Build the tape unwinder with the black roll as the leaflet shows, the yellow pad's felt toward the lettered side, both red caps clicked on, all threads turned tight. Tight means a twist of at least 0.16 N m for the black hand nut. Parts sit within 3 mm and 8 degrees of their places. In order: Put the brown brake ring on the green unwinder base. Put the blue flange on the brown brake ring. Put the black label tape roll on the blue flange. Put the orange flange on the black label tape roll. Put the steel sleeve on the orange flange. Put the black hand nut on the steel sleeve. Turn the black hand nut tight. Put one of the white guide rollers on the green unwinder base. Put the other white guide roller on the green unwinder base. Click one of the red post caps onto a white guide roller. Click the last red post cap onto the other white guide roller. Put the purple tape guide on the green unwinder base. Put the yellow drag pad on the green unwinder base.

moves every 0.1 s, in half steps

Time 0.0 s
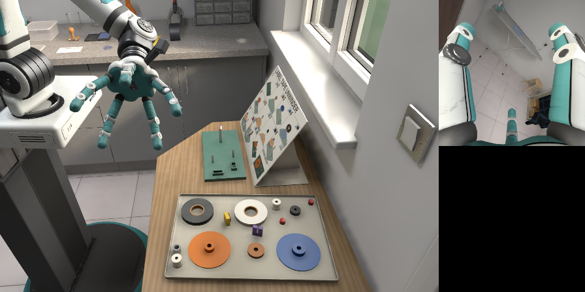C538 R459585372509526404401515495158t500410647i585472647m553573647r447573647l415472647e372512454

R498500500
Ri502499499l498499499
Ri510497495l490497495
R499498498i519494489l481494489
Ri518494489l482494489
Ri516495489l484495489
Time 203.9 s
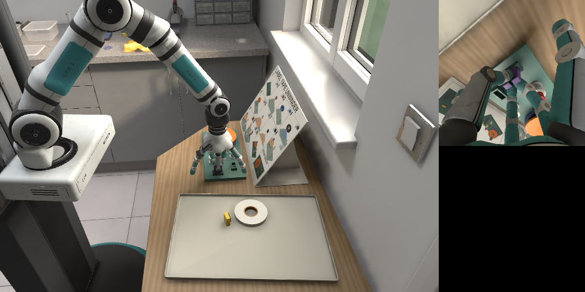C538 R496695467500600500496500600006t500489646i589471645m506509646r493510646l411471645e436554445

R499508498
R499508498
hold
hold
Rm492488491r507489492
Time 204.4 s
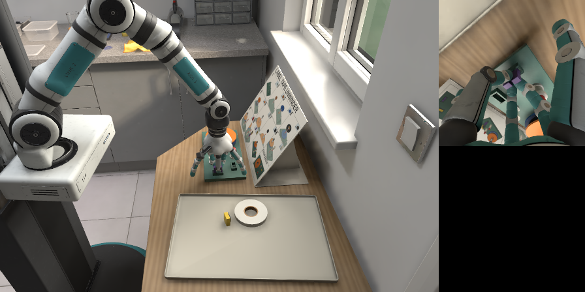C538 R496697467500600500496500600006t500489646i589471645m506509646r493509646l411471645e437555445

Rt500507496m496494497r504495497
Rt500499500m501500500r501500500
Rr500501500
Rm501501500r499501500
Rt500500499
Rt500499499m501501499r499501499
Rt500494499i503499499m504505499r497504499l497499499
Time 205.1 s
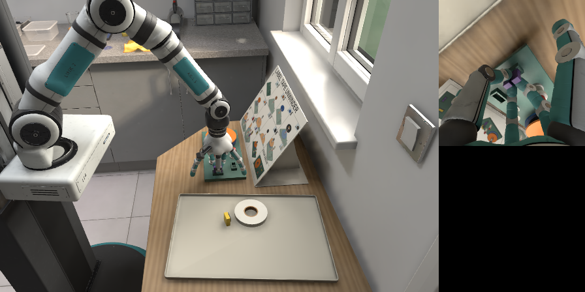C538 R496697467500600500496500600011t500486646i589471645m507511647r492511646l411471645e437555445

Rt500489500i512496493m507509499r494508499l488496493
Ri516495491m507509500r494507501l487496492
Rt500495501i515495490m504506501r496505501l484495489
Ri512496491m502502501l488496492
Ri505498495l491497494
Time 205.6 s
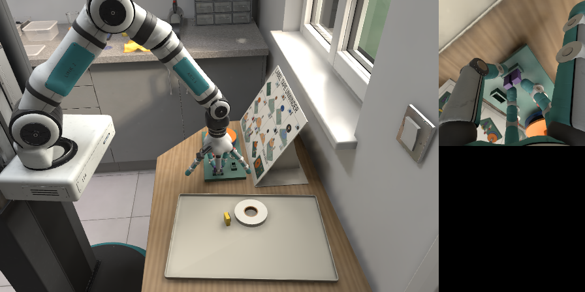C538 R496697467500600500496500600031t500476646i606466635m514519647r486519646l394465635e437555445

R499484498l494498495
R499462498i504499497
R499440485503510495500i503499498l497499497
R500428467505524487500
R503434447510536478500i504499497
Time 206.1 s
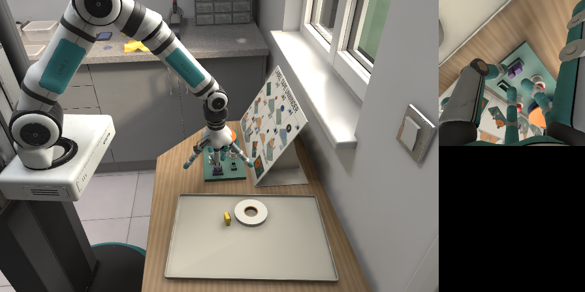C538 R497687464504600502504498600031t500476646i609465633m514519647r486519646l389464631e429548441

R505454435514544468500i504499496l497499497
R505474427516550467500
R506486423516552469500i503499497
R509490420514556477500i502499498
R510492416513560487500
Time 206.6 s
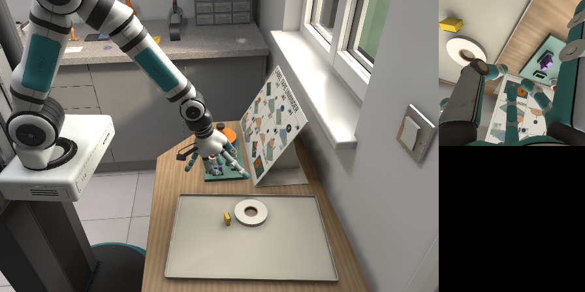C538 R499680448531595507540481590031t500476646i610464632m514519647r486519646l389464630e418540431

R511494414512560503500i503499497
R512498415510558517500
R513502419509554529500
R514506425506552536500
R513516431503548538500
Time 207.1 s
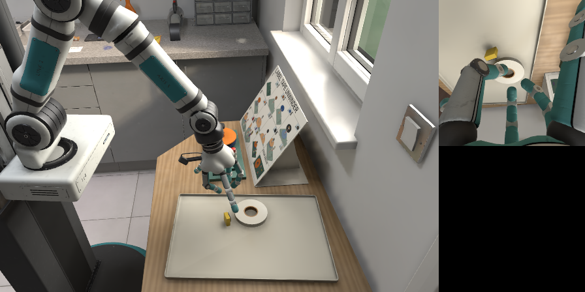C538 R503679426521598501582482554031t500476646i611464631m514519647r486519646l388464630e423543424

R511528437502544533500
R507540454503532523500
R502544476502516511500
R498534491500506502500
R497514497
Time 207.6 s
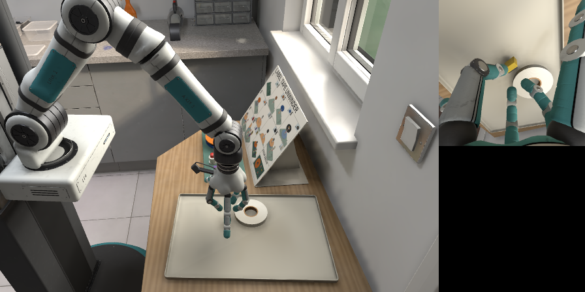C538 R504689414500600500596500528031t500476646i611464631m514519647r486519646l388464630e436551420

hold
hold
R500502498
R499522498500498500500
R495544497500496500500
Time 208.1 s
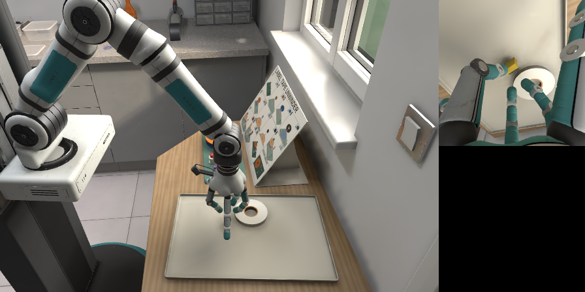C538 R504692414500600500596500528031t500476646i611464631m514519647r486519646l388464630e437552420

R495550497
R497542497
R496522499
R496506499
R498498500
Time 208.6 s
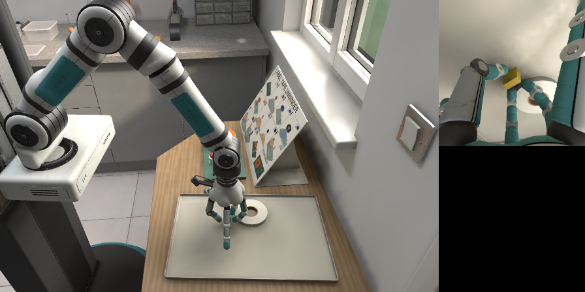C538 R504701414500600500596500529031t500476646i611464631m514519647r486519646l388464630e442557419

hold
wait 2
Rt500503500i502499498m498497500r502498500l499500499
Rt500505500m497496500r503497500
Rm497496500r503497500
Rt500505500i501500499m496496500r503496500
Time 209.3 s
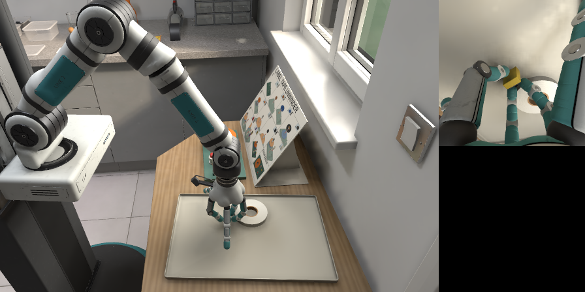C538 R504701414500600500596500529024t500480646i613463629m512516647r488517646l389464631e442557419

Rt500505500m496496500r502496500
Rm496496500r502496500
Rt500505500m497495499r503496500
Rt500499500m499498499r503496500
Rt500504498m498496498r502497498
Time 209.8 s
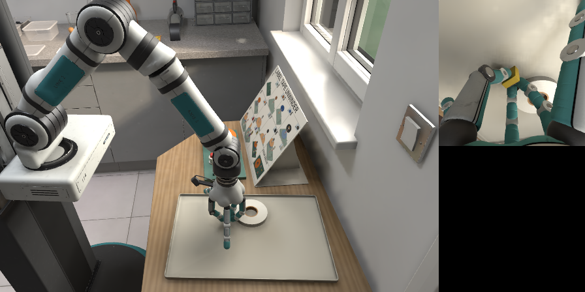C538 R504700414500600500596500529015t500484647i611464631m509513647r491513647l390464632e442557419

Rt500511493i499500501m494491494r505493494l501500500
Rt500518489i496501504m491488491r507490491l504501503
Ri493502506m491487491r507489492l506502505
R498486500i493502506m493487492l505502504
R498462500500498500500i494502505l503501502
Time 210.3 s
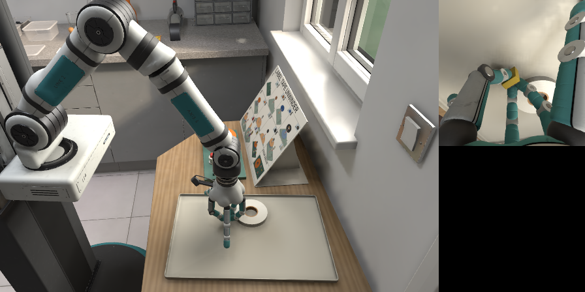C538 R504700414500600500596500529011t500486646i606466636m507511646r492512645l398467638e442556419

R498444510500486500500i495502504
R496438524500464500500r506489494l500499500
R497446538500448500500
R497462545500438500500
R496478549502434500500
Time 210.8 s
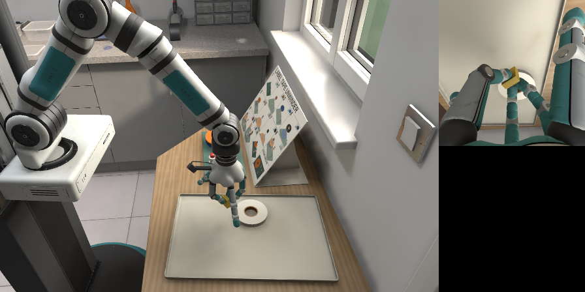C538 R503687421500600500580500560011t500486646i601467639m507511646r492512646l401467640e434549423

R496486549502434500500
R496490549500434500500
R496492549500434500500
R496494549502434500500i499500501m494487492r505489493l500501500
R497496547502434500500
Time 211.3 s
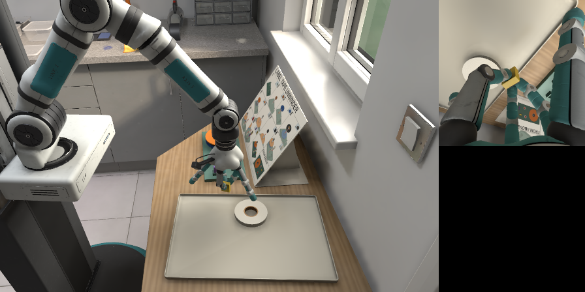C538 R503684435500600500530500595011t500486646i600468640m507511646r492512646l400467640e432548429

R499496547500434500500
R499496547500434500500m495486492l501501501
R501494548502434500500r504489493l503501502
R503494548502434500500l502501501
R505494548502434499500l500499500
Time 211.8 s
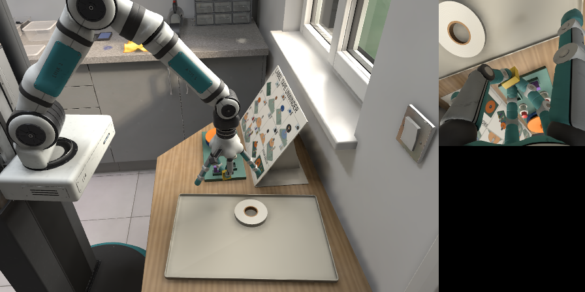C538 R503684447499600500476500597011t500486646i599468640m507511646r492511645l402468641e433549434

R505496547500434498500l501500500
R505496547500432498500
R507496547500432500500l501500500
R510496546502434500500l503501501
R511496546502434500500t500517490r503488494l504501502
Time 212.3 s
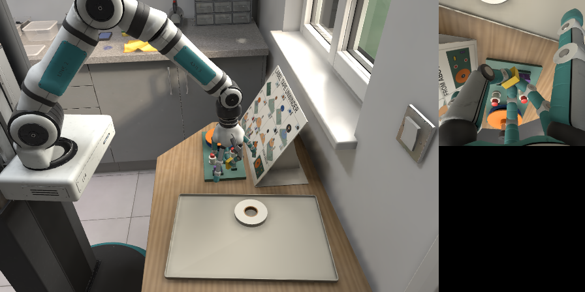C538 R506683461500600500420500560011t500486646i600468640m507511646r492511645l404469642e434551440

R511498546500434498500
R511502546500434498500l505502502
R510508544500436500500
R509516539500440500500
R507528531502454500500
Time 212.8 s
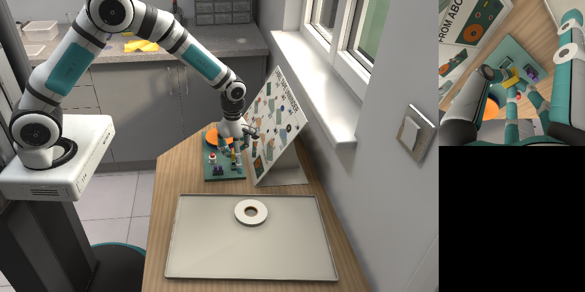C538 R509685473500600500400500504011t500486646i600468640m507511646r492511645l411471645e437555446

R505540520502472500500
R501536506500488498500
R498516500500496498500
hold
R498498500m496486492
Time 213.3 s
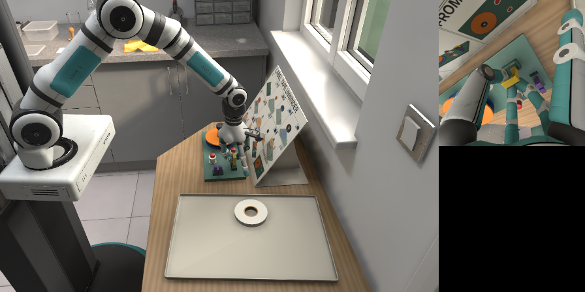C538 R510692476500600500400500491011t500486646i599468640m507511646r492511645l411471645e440559448

hold
R499498498500502500500
R497496495500504500500
R495500495
R497504497
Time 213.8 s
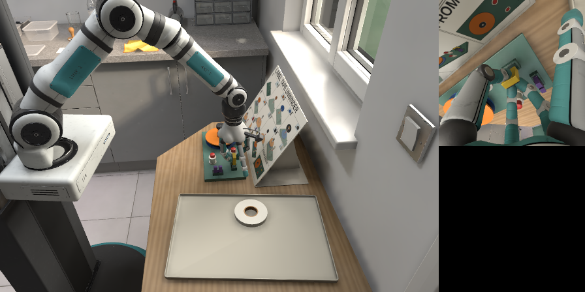C538 R510692476500600500400500493011t500486646i599468640m507511646r492511645l411471645e440559448

R498508500
R498510500
R499510498
R499510498
R499508498
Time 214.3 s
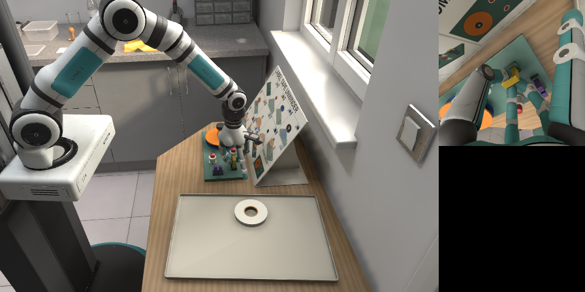C538 R510695476500600500400500493011t500486646i599468640m507511646r492511645l411471645e442561448

R498508500
R498510500t500517489m497485492r502488494
R498510500
R499506498
hold
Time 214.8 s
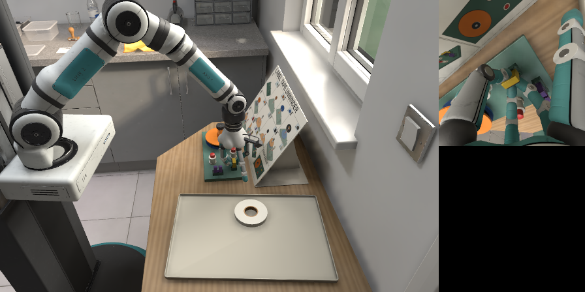C538 R510698476500600500400500493011t500486646i599468640m508511646r492511645l411471645e443562449

hold
Rt500510495m498492496r501493497
Rt500501500m500499500r500499500
Rt500499500m501500500r500501500
Rm501500500
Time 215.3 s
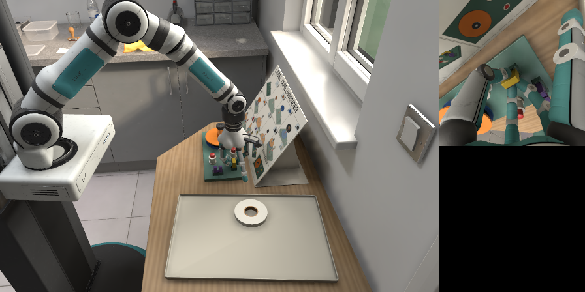C538 R510698476500600500400500493014t500484647i599468640m508512647r492513646l411471645e443562449

Rt500499499m501500499r499500499
Rm501501499r499500499
Rt500495500i501500499m504504500r496503500l498499499
Rt500491500i507498495m508508500r494507500l489496494
Ri508498494r494507501l487496492
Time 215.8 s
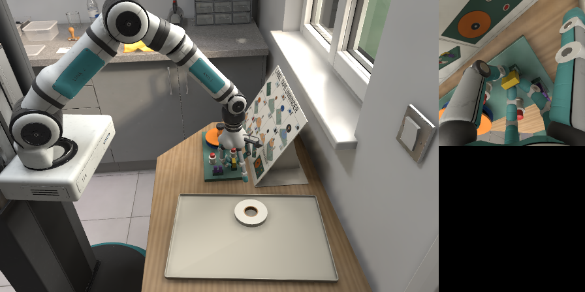C538 R510698476500600500400500493027t500478646i603467638m512517646r488517645l405469642e443562449

Rt500496501i508497493m504504501r497504501l484495490
Ri505498496m501501501
Rl492497494
R496488499i504499496l493498494
R498468500i504499497
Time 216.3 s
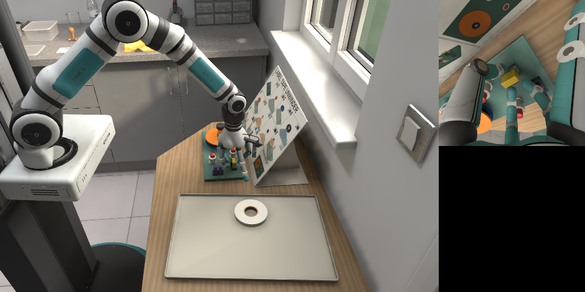C538 R510696476500600500400500493033t500475647i607465634m515519647r486519646l390464631e443562449

R499442498500500498500i504499497
R499422498504500493500i506498495
R497406497509500482500i504499496
R495396497514500466500i503499497
R493398496517500455500
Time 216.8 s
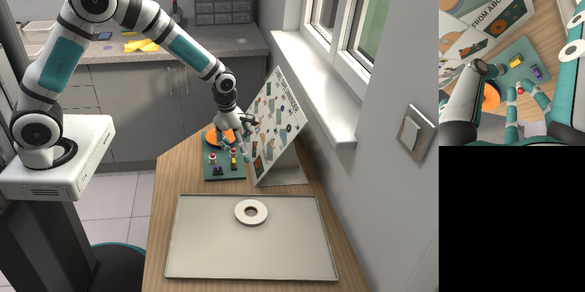C538 R510674476518598508402519494032t500475647i610464632m515519647r486519646l388464629e429548443

R493414496518500453500i504499496
R495436497516500461500i503499497
R497456497511500470500i503499497
R497472497509500480500
R498486500
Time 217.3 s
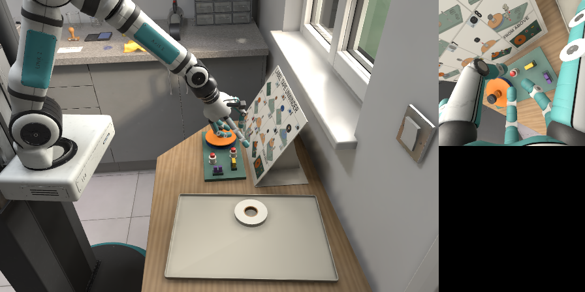C538 R510661476545588518411546497032t500475647i611464631m515519647r486519646l388464629e411538436

hold
hold
hold
hold
hold
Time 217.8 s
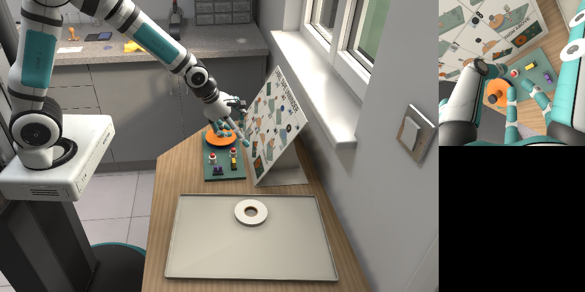C538 R510660476545587518412547497032t500475647i612464630m515519647r486519646l388464629e411538436

hold
hold
hold
hold
hold
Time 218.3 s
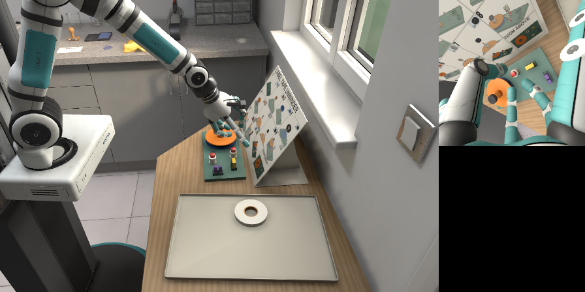C538 R510660476545587518412547497032t500475647i612464630m515519647r486519646l388464629e411538436

done
